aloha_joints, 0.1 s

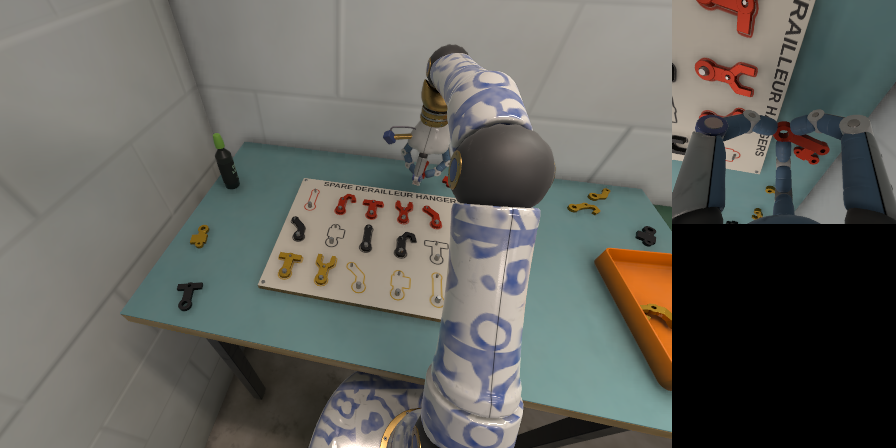R joints 5 33 -1 67 0 80 19, 595 -55 1040, 0 0 -100, 90 -43 0, 17, tips 0 -17 131, 15 8 131, -15 8 131. Torso joints 486. Base. Camera 19 150 1509, 67 0 -74, -1 -100 0
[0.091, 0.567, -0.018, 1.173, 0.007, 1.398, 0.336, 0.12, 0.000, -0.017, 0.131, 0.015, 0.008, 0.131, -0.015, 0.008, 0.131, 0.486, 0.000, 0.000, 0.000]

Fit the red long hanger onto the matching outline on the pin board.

[-0.019, 0.514, 0.012, 1.260, -0.005, 1.368, 0.412, 0.02, 0.000, -0.009, 0.126, 0.003, 0.002, 0.123, -0.002, 0.001, 0.123, 0.486, 0.000, 0.000, 0.000]
